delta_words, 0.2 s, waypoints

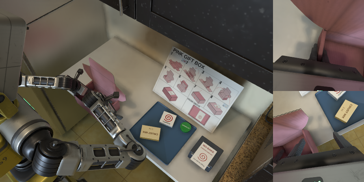R -112 966 600, 39 87 30, 54 4 -84, 96. L -287 1070 806, 38 82 42, 75 -1 -67, 10. Base. Camera 1904, 0 80 60, 100 0 0

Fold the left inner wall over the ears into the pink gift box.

R right 53 up 8 near 20 tipnear 2 cw 13 tipleft 5 L right 31 up 1 near 7 tipaway 0 close 1 B500500500
